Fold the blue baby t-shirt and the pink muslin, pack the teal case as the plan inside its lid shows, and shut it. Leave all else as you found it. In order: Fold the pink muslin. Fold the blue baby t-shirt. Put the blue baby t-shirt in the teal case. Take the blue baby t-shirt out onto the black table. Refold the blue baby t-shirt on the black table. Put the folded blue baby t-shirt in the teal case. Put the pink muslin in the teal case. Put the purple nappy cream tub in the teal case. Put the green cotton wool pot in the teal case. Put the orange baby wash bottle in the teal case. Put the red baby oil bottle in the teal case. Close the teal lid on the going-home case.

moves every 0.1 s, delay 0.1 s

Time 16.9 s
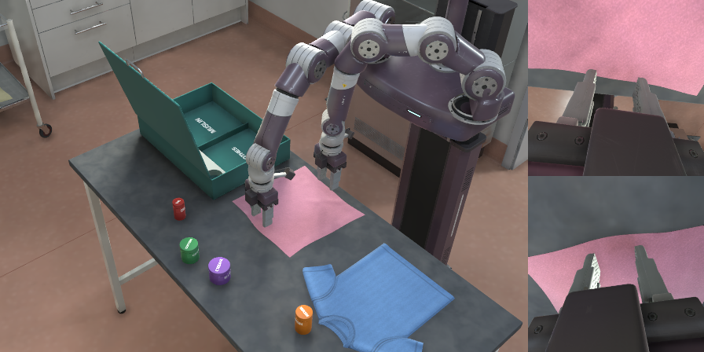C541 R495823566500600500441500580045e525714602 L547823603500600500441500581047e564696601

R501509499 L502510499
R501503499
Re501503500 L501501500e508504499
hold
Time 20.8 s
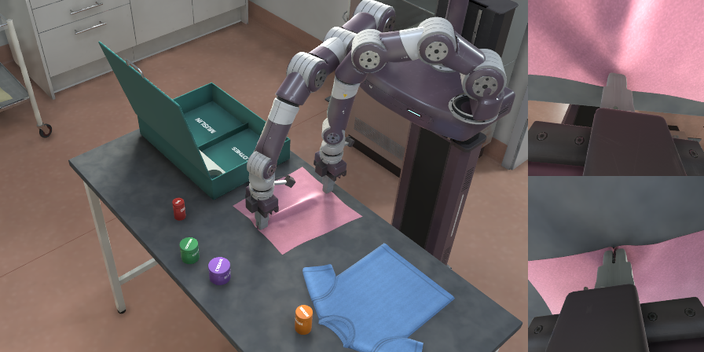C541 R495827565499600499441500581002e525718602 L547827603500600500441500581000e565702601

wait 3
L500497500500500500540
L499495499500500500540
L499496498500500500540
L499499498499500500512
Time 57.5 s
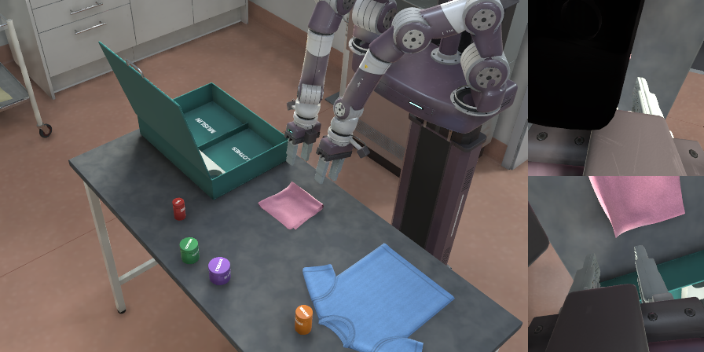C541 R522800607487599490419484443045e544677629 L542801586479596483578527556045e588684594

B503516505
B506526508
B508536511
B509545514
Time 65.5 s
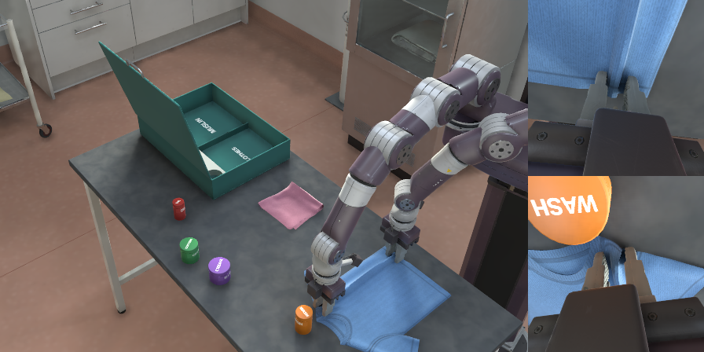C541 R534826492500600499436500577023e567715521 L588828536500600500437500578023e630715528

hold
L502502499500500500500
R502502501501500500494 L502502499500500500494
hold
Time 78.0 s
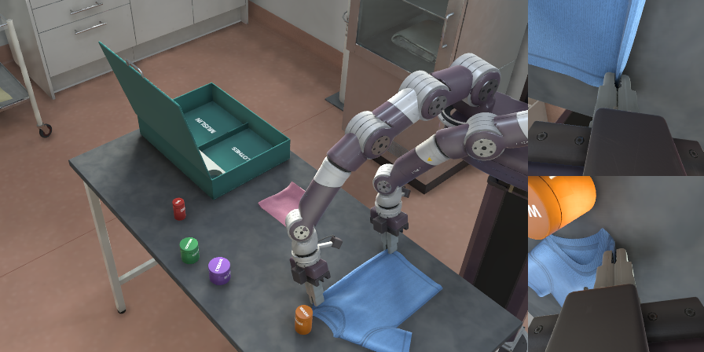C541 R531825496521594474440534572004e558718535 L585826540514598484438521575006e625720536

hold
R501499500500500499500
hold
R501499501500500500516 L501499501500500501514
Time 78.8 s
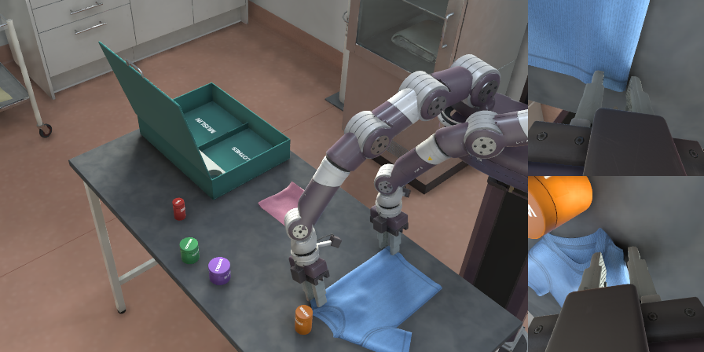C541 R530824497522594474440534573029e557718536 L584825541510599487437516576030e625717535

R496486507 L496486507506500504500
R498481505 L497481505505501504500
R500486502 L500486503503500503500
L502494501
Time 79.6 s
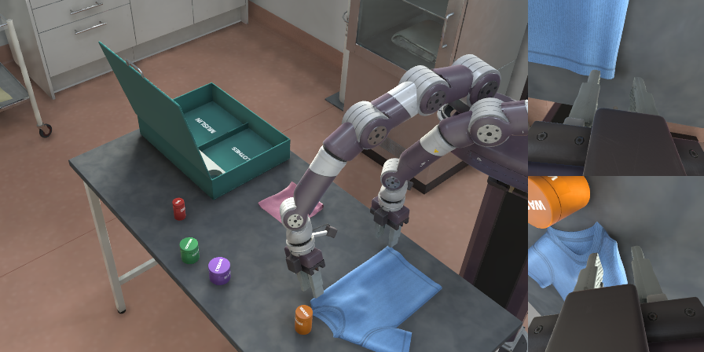C541 R528818499522594474440534573037e557711536 L582819543503600496436506577038e625708534

R515484489506500506500 L513487485
R520486483508500506500 L517488479501500501500
R522491477508500506500 L521491475501500501500
R523495473508500506500 L523495472
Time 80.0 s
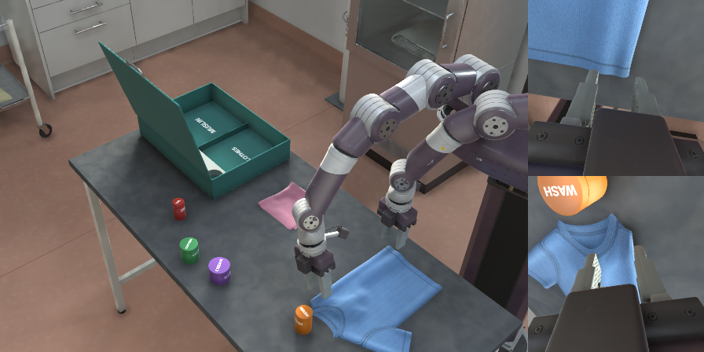C541 R534813494514598483438522575042e563702528 L587814536501600497436503577042e627698529

R524498471507500506500 L524498472501500500500
R524499470507500506500 L524499471501500500500
R524500470507500505500 L524499471
R524499471506500505500 L524500472500500500500
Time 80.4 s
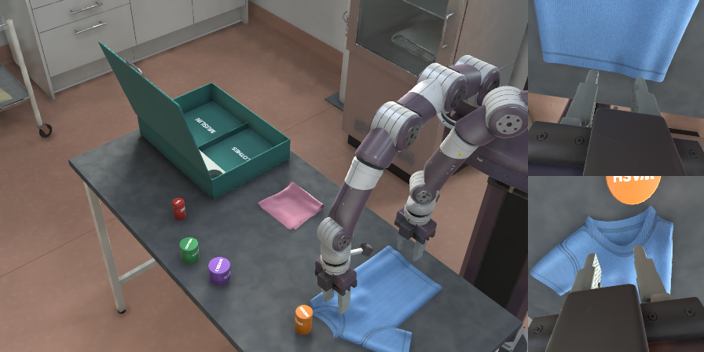C541 R544813481505600493437509577042e573702516 L597814524501600499436501577042e629693521

R519500477505500504500 L519500478
R513499484503500503500 L514499485500500500500
R507499492502500502500 L507499493
L503500498500500500500
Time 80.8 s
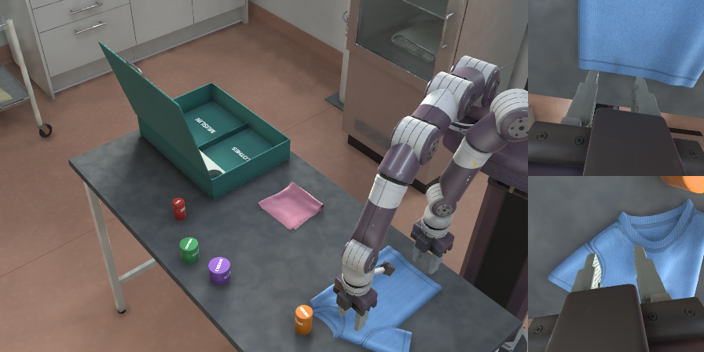C541 R551813472500600500437500577042e579704511 L604813516500600500436500577042e630691516

hold
R501499501
R502500501
R502504500 L501504500
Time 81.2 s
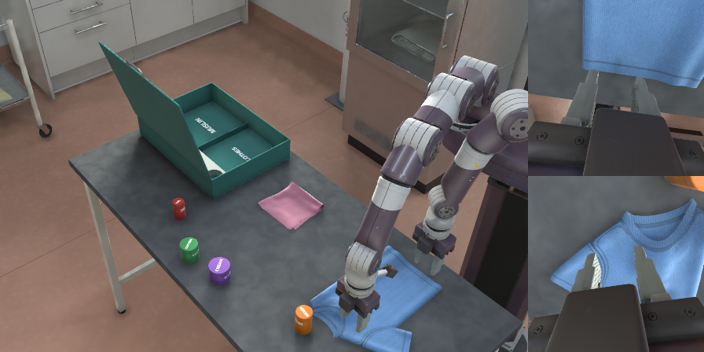C541 R551813472500600500437500577042e579705510 L604814516500600500436500577042e630691516

R502510500 L501510501
R502516501 L500516501
R501519501 L499520501
R501521501 L499522501
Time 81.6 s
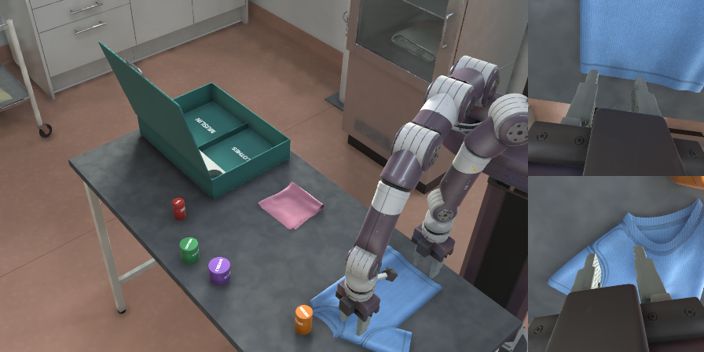C541 R551818472500600501437499577042e579711510 L604819516500600500436500577042e629697516

R502521501 L500522501
R502517501 L500517501
R501510500 L501511501
R501504500 L501505500
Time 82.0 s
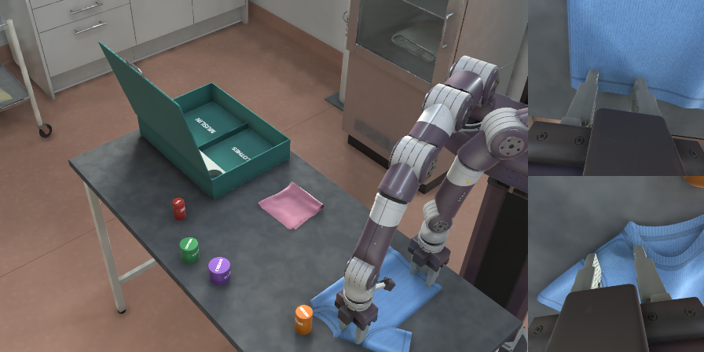C541 R551826472500600501437500577042e579718511 L603827516501600500436501577042e628704516

hold
hold
hold
R502502501500500500493 L502503500500500500493
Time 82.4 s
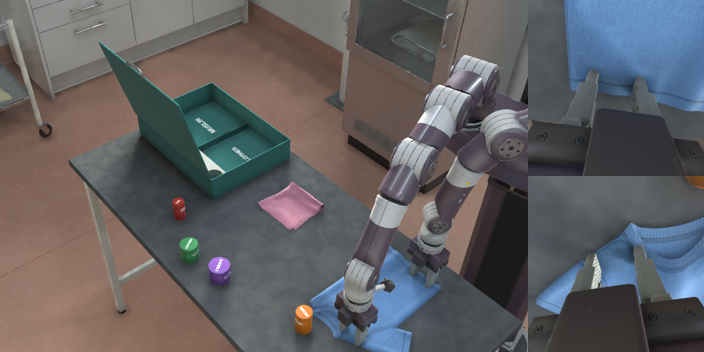C541 R551826472500600500437500577042e579719511 L603828516500600500436500577042e627704516

hold
hold
L502502500500500500504
hold
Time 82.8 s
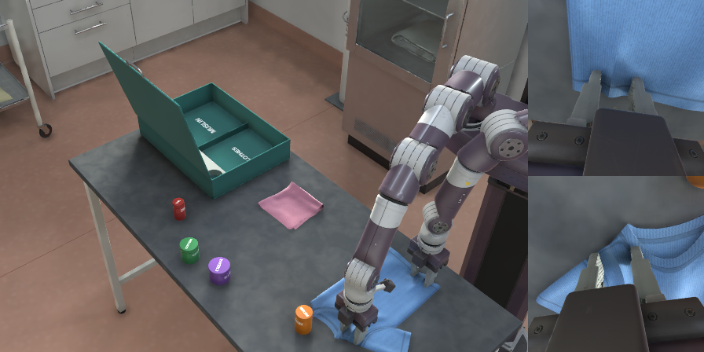C541 R551826472499600500437500577036e579719511 L603828516500600500436500577036e628704516

hold
R502502501500500500494 L502503500500500500493
hold
hold
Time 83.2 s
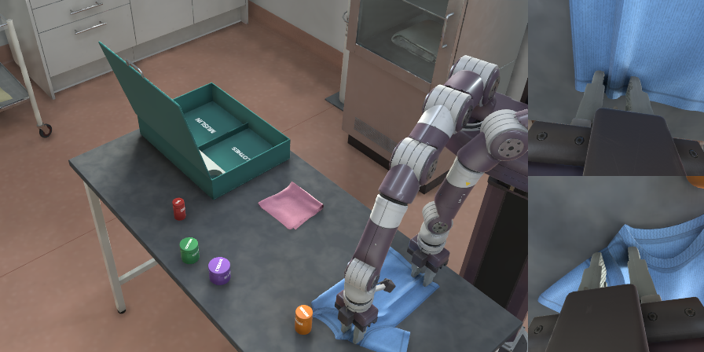C541 R551826472499600500437500577030e579718511 L603828516500600500436500577029e627704516

hold
R501502501500500499494 L502502500500500500494
hold
hold
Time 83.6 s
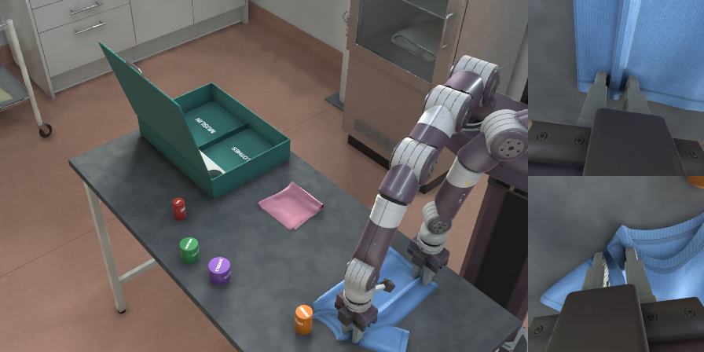C541 R551826472500600500437500577024e579719511 L603828516500600500436500577024e627704516

R501502501500500500493 L502503500500500500494
hold
R502502501
hold
R502502501500500500494 L502503500500500500493
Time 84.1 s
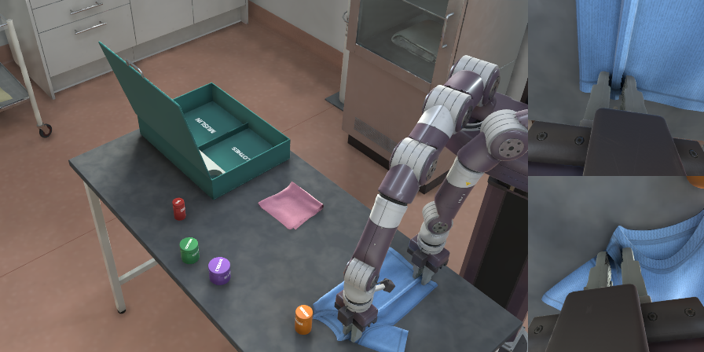C541 R551826472500600500437500577017e579719511 L603828516500600500437500577018e627704516

hold
hold
hold
R501502501500500500496 L503503500500500500496
hold
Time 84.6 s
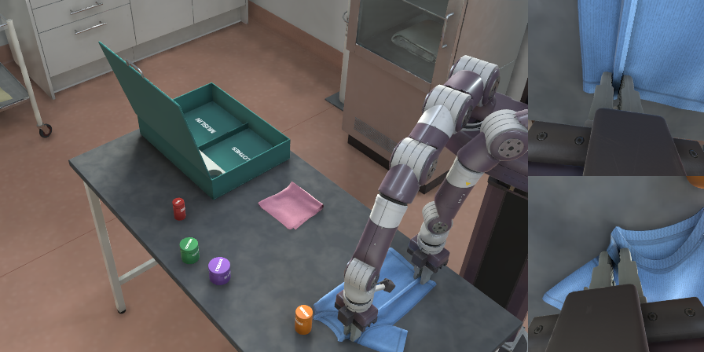C541 R551826472500600500437500577006e579719511 L603828516500600500437500577008e627704516

hold
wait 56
Re500503501 L502503500e506505500
Re500503502 Le511507500
hold
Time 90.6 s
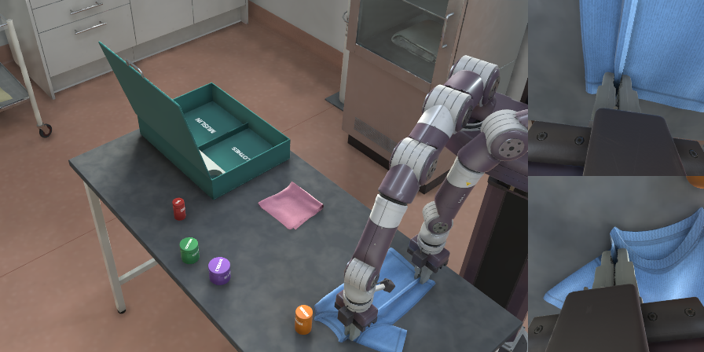C541 R551826472500600500437500577006e579719511 L603828516500600500437500577008e630705516

R501500502e500503502 L502500501e510505500
R499496504 L501496503
R498489506500499500495e495485498 L499489505
R496483507e491477498 L497482507500500500495
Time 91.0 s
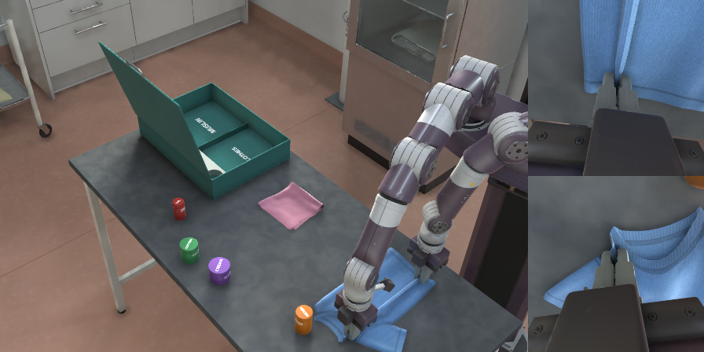C541 R551826473500600500437500577006e579716511 L603827517500600500437500577007e632705517

R495478508500500500500 L495479509
R494478509 L494479510
R493480510 L493480511
R492481511 L492481511
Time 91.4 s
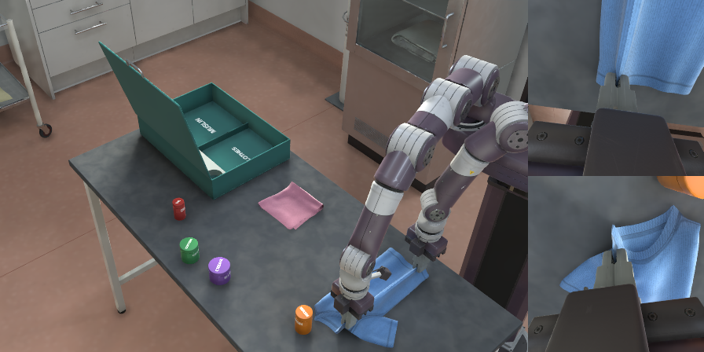C541 R548817476500600499436500577004e575706512 L600818521500600500437500577003e633698520

R492481512 L492481512500500500500
R492482512 L492482513
R491482513 L492482513
R491482513 L491482513
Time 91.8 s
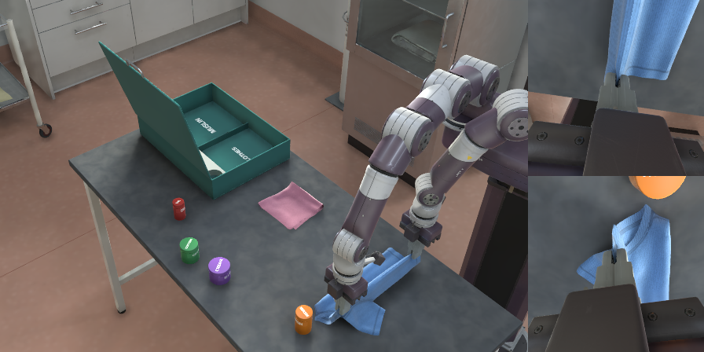C541 R544810481500600499436500577004e573698516 L596811526500600500437500577003e633693523

R491481512 L491482512
R491481512 L492482512
R491482512 L492482513
R491482513 L491482513
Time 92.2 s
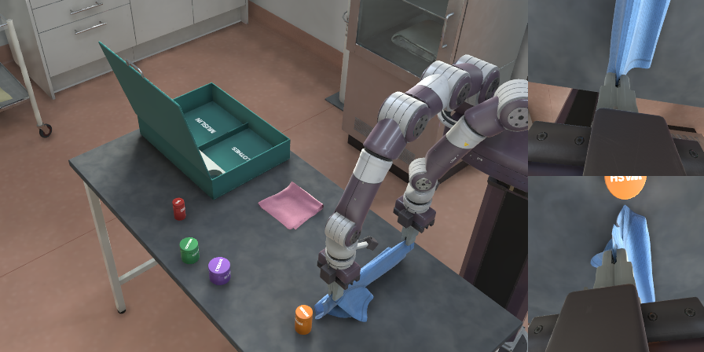C541 R539802487500600500436500577004e571691519 L592803531500600500437500577003e633689526

R493483512 L492483512
R495487509 L495488509
R497492505 L497492505
R499496502 L500496502
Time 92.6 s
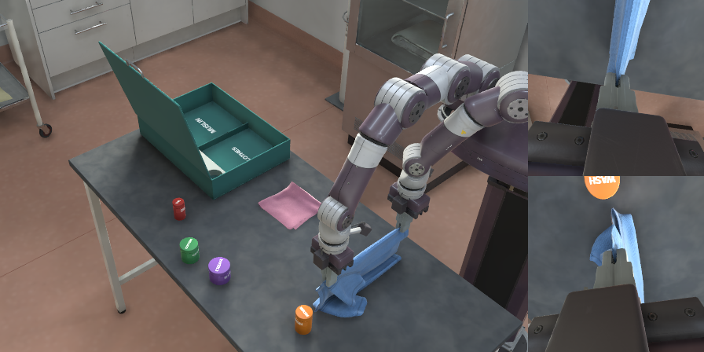C541 R536796491500600500436500577004e569686522 L588797535500600500437500577003e633687527

hold
hold
hold
hold
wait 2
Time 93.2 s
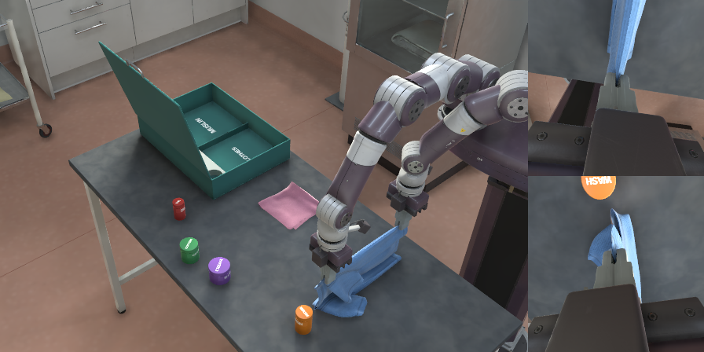C541 R536796491500600500436500577004e569686522 L588797536500600500437500577003e633686528

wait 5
Re500500500 Le503504499
Re499500500 Le506507498
R501498500
R500497502 L500497502
R498495505 L497496505
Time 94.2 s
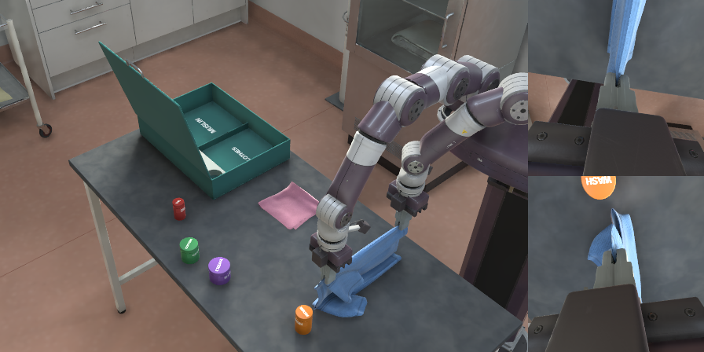C541 R535796491500600500436500577004e569686522 L588797536500600500437500577003e635688527

R496494507 L496494507
R501499500 L501499500
hold
hold
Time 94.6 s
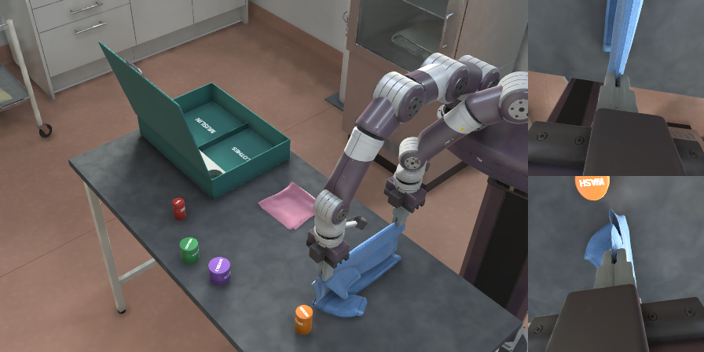C541 R535795492500600500436500577004e569686523 L587796537500600500437501577003e635688527

L502499500
hold
hold
hold
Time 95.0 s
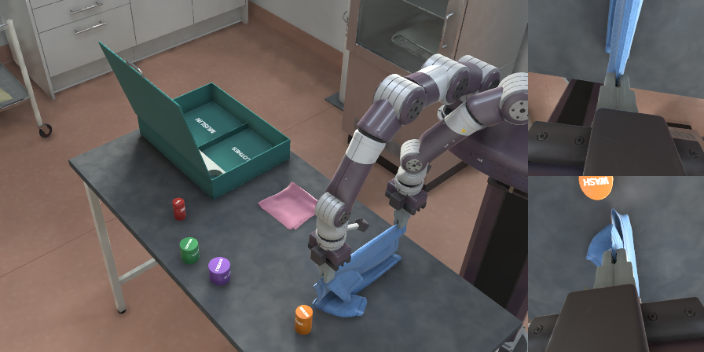C541 R535795492500600500436500577004e569685523 L587796536500600500436500577003e635688528

hold
hold
hold
hold
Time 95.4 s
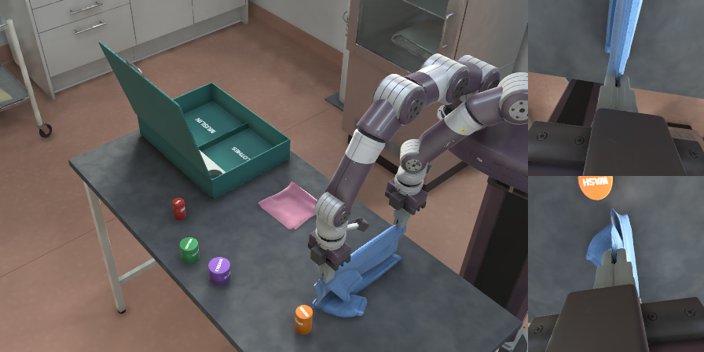C541 R535795492500600500436500577004e569685523 L587796536500600500437500577003e635688528

hold
hold
R499497504 L503499499
R497496506 L504500498
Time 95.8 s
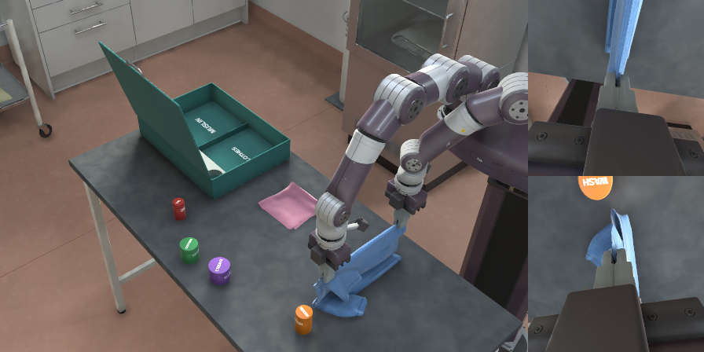C541 R534795492500600500436500577004e569685523 L587796536500600500437500577003e635688528

R499498503 L505502497
R503503499 L505504496
R507508494 L506506494501500501500
R510510490500500501500 L507508493
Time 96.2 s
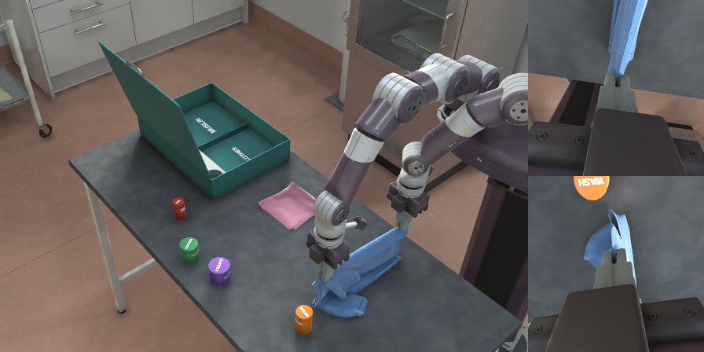C541 R535797492500600500436500577004e569686523 L589798535500600500437500577003e635688526

R510511488501500502500 L508510492502500502500
R510512489502500502500 L509512491503500503500
R510512490503500502500 L509513491504500504500
R510512490503500503500 L509513491504500503500
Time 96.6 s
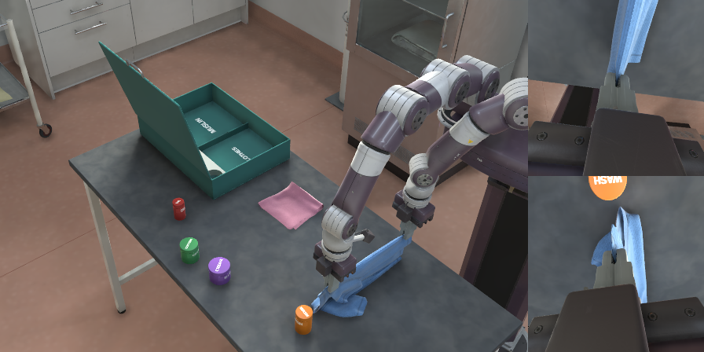C541 R539802488498600503437496577004e571691518 L592803531496600504437494577003e636690523

R510512489502500503500 L509512491504500503500
R510512490502500503500 L509512490504500504500
R509512490502500503500 L509512490504500504500
R509511490503500503500 L508512491504500503500
